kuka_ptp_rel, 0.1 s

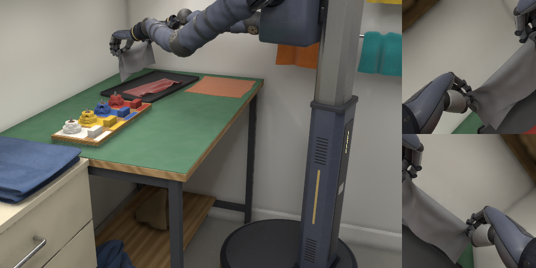R joints 52 11 -30 50 23 -30 4, 815 -160 168, 46 5 -89, 86 22 46, 0, tips 16 52 119, 22 61 126, 3 55 124, -12 51 122, -27 53 109. L joints 52 0 -43 51 -13 -44 48, 792 51 166, 46 5 -89, -89 3 -46, 0, tips 19 -47 121, 21 -60 126, 4 -43 123, -13 -47 121, -27 -49 110. Torso joints 777. Base. Camera -578 1457 596, 52 -76 -38, -83 -56 0

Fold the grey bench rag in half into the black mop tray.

R: PTP_REL {A1 -0.06, A2 -0.38, A3 0.42, A4 -0.24, A5 -1.09, A6 0.30, A7 0.85}
L: PTP_REL {A1 -0.03, A2 0.03, A3 0.01, A4 0.08, A5 0.02, A6 -0.03, A7 -0.02}
